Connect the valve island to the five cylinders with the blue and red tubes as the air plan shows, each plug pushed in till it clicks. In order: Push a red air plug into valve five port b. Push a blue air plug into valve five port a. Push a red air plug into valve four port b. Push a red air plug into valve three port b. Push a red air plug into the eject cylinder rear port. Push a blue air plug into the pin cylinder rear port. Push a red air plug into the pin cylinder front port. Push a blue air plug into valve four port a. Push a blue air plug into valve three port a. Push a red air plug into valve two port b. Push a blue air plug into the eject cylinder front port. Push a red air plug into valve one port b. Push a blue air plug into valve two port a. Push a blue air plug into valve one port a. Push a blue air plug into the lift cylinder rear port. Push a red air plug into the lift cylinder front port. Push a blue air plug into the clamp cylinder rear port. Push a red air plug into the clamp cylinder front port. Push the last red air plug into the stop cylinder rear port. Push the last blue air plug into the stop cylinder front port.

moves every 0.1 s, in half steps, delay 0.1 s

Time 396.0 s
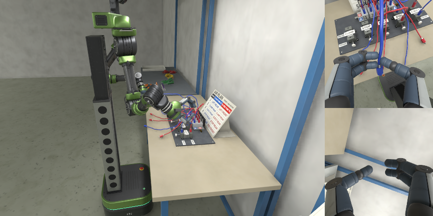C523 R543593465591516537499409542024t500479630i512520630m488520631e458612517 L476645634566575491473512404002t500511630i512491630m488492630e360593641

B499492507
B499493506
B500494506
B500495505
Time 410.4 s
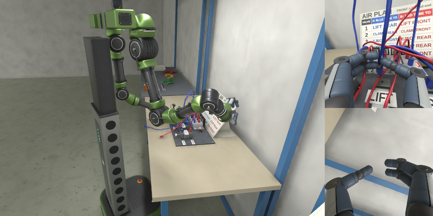C523 R596593467573516566485409539024t500479630i512520630m488520631e498612487 L550666619596503529528521406002t500511629i512492630m488492630e419617601

L513496518
L513496518
L509496513
hold
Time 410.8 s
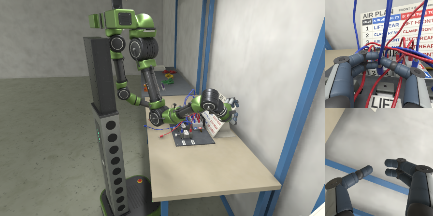C523 R596593467573516566485409539024t500479630i512520630m488520631e498612487 L552666622596503529528521406002t500511629i512492630m488492630e421617602

hold
hold
hold
L499504498495500507500
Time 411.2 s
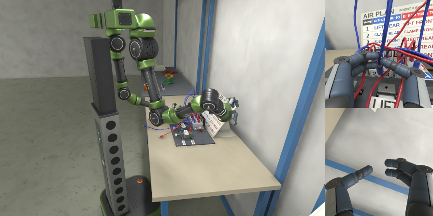C523 R596593467573516566485409539024t500479630i512520630m488520631e498612487 L552666622596503529528521406002t500511629i512492629m488492630e422617602

L499508498493498514500
L499512496490498519500
L496510495491498521500
L487508488493500514500
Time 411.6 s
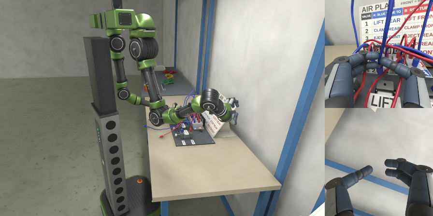C523 R596593467573516566485409539024t500479630i512520630m488520631e498612487 L552667621595512530527520406002t500511629i512492629m488492630e421617602

L480502483
L481500484
Li500502500
L494498500500500500500
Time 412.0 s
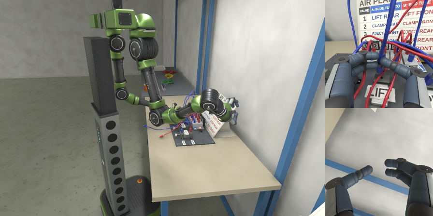C523 R596593467573516566485409539024t500479630i512520630m488520631e498612487 L550668619594517529526519405002t500511629i512492629m488492630e418617601

L498498501
hold
hold
L497496500
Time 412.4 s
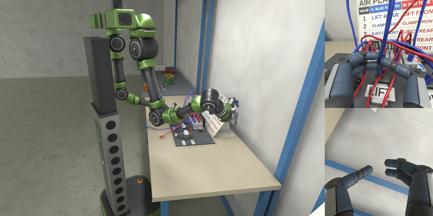C523 R596594467573516566485409539024t500479630i512520630m488520631e498612487 L550668619594517529526519405002t500511630i512492630m488492630e417617601

L500484503
L502468506
L502452506
L501438504
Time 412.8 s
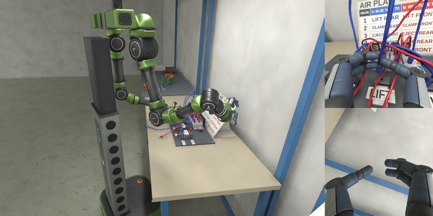C523 R596593467573516566485409539024t500479630i512520630m488520631e498612487 L550665619594517529526519405002t500511630i512492630m488492630e417617601

L497428500
L493426495
L481436487
L470454481
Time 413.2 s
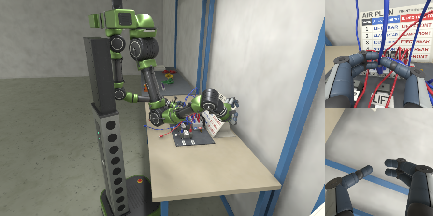C523 R596593467573516566485409539024t500479630i512520630m488520631e498612487 L550653619594518529526519405002t500511630i512492630m488492630e413617600

L461474476
L461488476
L472494482
hold
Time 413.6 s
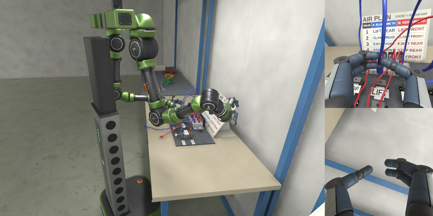C523 R596593467573516566485409539024t500479630i512520630m488520631e498612487 L544649615594518529526519405002t500511630i512492630m488492630e405616599

hold
hold
hold
hold
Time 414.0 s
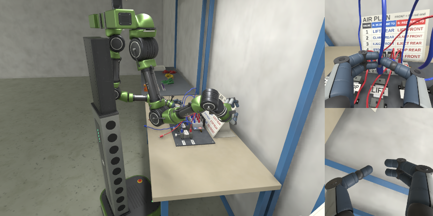C523 R596593467573516566485409539024t500479630i512520630m488520631e498612487 L543648614594517529526519405002t500511630i512492630m488492630e403616598

L496504501
L498522501498500501500
L501544502497500505500
L503560503497500508500
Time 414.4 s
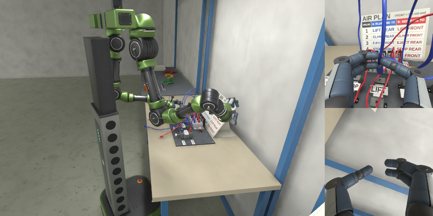C523 R596593467573516566485409539024t500479630i512520630m488520631e498612487 L543651614594518529526519405002t500511630i512492630m488492630e404616599

L503566503497500508500
L501564504497500505500
L501558504
L505546509
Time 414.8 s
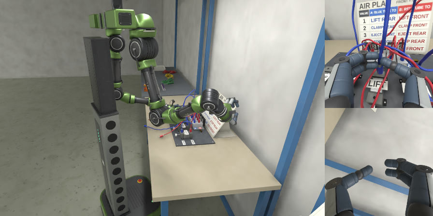C523 R596593467573516566485409539024t500479630i512520630m488520631e498612487 L544663615593523529525518405002t500511630i512492630m488492630e408617599

L512532511
L515522514
L519514516
L518510518
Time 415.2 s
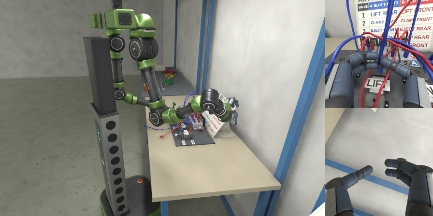C523 R596593467573516566485409539024t500479630i512520630m488520631e498612487 L547668617593523529525518405002t500511630i512492630m488492630e413617600

L518504518
L512502514
hold
hold
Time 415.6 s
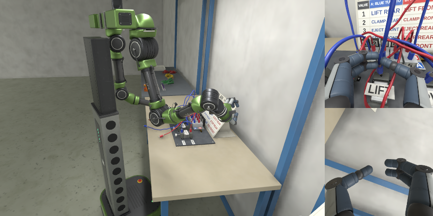C523 R596593467573516566485409539024t500479630i512520630m488520631e498612487 L550670619593523529525518405002t500511630i512492630m488492630e417617601

hold
L497496497
L496494495
hold
L497500500
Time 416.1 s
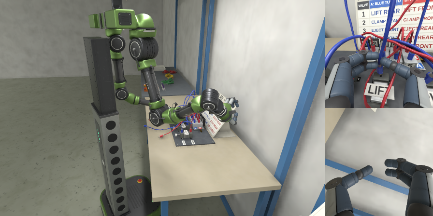C523 R596593467573516566485409539024t500479630i512520630m488520631e498612487 L550669619593523529525518405002t500511630i512492630m488492630e417617601

L497506500
L497512500
L497514500
L498514501
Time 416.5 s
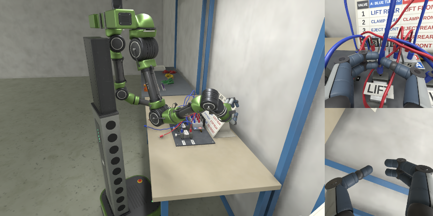C523 R596593467573516566485409539024t500479630i512520630m488520631e498612487 L550670619593523529525518405002t500511630i512492630m488492630e418617601

hold
hold
Lm500502500
hold
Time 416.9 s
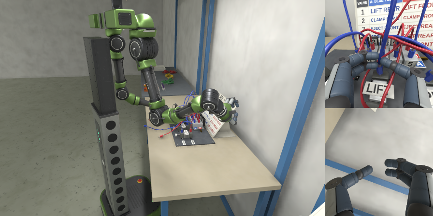C523 R596593467573516566485409539024t500479630i512520630m488520631e498612487 L550672619593523529525518405002t500511630i512492630m488492630e419617602

L496502501
L496504501
L494508500499500496500
L494514500499500493500
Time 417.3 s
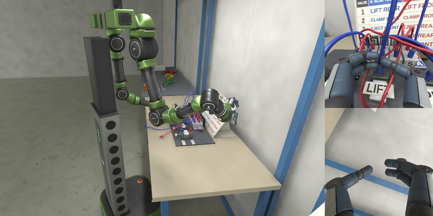C523 R596593467573516566485409539024t500479630i512520630m488520631e498612487 L550672619593523528525518405002t500511630i512492630m488492630e419617602

L496520501
L496524501
L496524501
L494524500
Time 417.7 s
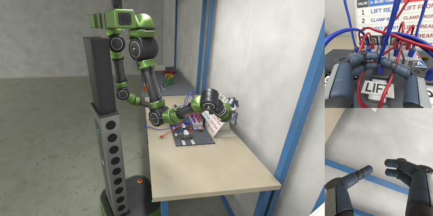C523 R596593467573516566484409539024t500479630i512520630m488520631e498612487 L550674619594520528525517405002t500511630i512492630m488491630e420617602

L496520501
L496516501
L496508501
L496498501
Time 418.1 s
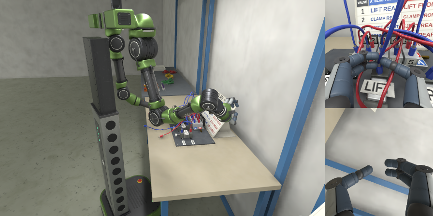C523 R595593466573516566484409539024t500479630i512520630m488520631e498612487 L550675618594520528525517405002t500511629i512492629m488491630e421617602

L496492501
L496488501
L496488501
hold
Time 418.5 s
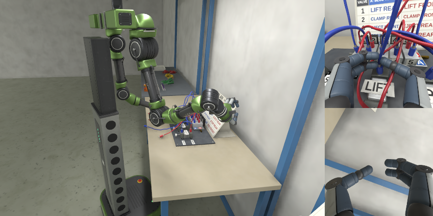C523 R596594467573516566485409539024t500479630i512520630m488520631e498613487 L550674619594521528525517405002t500511630i512492629m488492630e420617602

hold
hold
hold
L496496498
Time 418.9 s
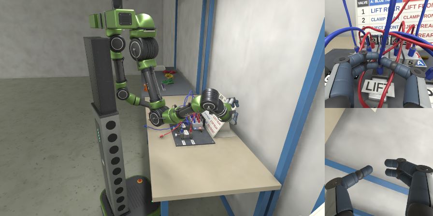C523 R596593467573516566485409539024t500479630i512520630m488520631e498612487 L550674619594521528525517405002t500511630i512492630m488493630e419617602

L490498498500500500500t500498498i500499500m500499500
L487496498t500503499i500495500m500494500
L483496496t500506500i500492501m500491501
L475496492t500506500
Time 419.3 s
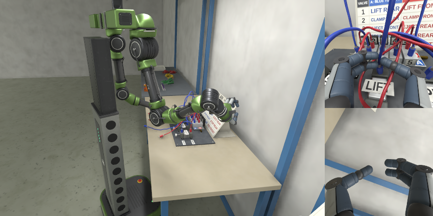C523 R596593467573516566485409539024t500479630i512520630m488520631e498612487 L549673618594520528525517405004t500512629i512490630m488491630e418617601

L465496490498500501500m500496500
L450486488492502507500t500505500i500495500m500495500
L433478484486502515500
L422468480480502523500
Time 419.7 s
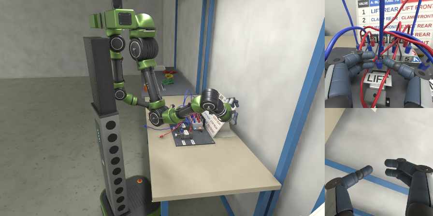C523 R596593467573516566485409539024t500479630i512520630m488520631e498612487 L544672617593522528524516404018t500518629i512483631m488484631e412617600

L418462478477502528500
L418456473476504531500i500499500
L420454469478502535500
L422454462479502537500
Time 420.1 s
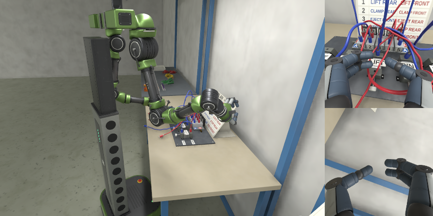C523 R596593467573516566484409539024t500479630i512520630m488520631e498612487 L530666612589540522521506402023t500521630i512481631m488481631e398615596

L425454456479500540500
L432460448480498541500
L439468442481498543500
L445480434483498541500
